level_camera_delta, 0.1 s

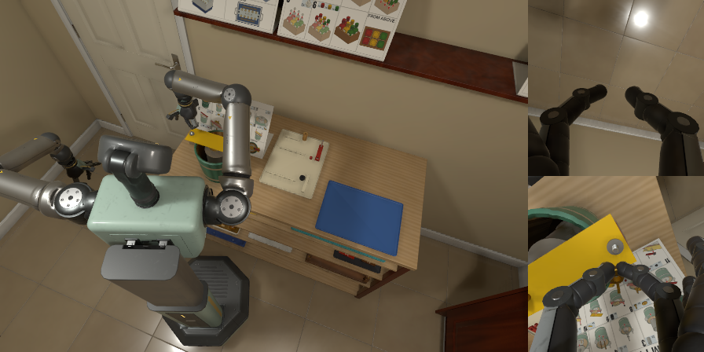R -309 1036 916, -4 100 5, -70 -7 71, 0, tips 0 -9 144, 23 78 145, 0 7 146, -23 82 144. L -848 1275 753, -1 100 1, -16 1 -99, 19, tips 0 19 145, 23 -102 129, 0 -17 147, -23 -103 129. Base. Camera 1327, 2 85 53, 100 -3 0

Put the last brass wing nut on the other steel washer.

R493510495501500501500t500506497i500501500m500490496r500500500 L500500500500500500501t500500500i500500501m500500500r500499499 B500500500
